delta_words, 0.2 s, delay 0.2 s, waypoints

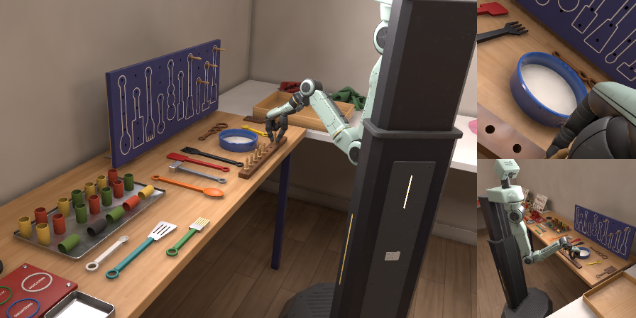R 189 696 1741, 0 100 0, -91 0 42, 0, tips 20 43 148, 22 66 150, 8 52 87, -13 48 77. Base. Camera 744, 2 42 91, 100 -5 0

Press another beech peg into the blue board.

R up 7 tipaway 0t501513496i502487495m500500494r500500495 B500500500
